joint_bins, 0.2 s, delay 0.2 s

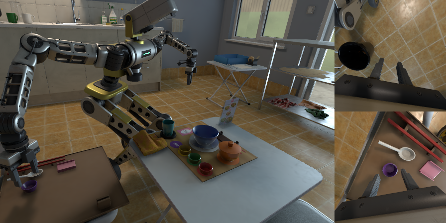R joints 68 128 -120 81 118 -47 -68, -22 -667 497, 0 1 -100, -11 99 1, 58. L joints 47 105 -62 131 89 -73 29, 265 399 597, 0 0 -100, 0 100 0, 36. Torso joints 88. Base. Camera 605 -1009 1012, -31 86 -41, 93 35 4

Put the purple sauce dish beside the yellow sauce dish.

137 122 116 122 129 133 127 134 128 128 128 128 128 128 128 83 128 128 128 128
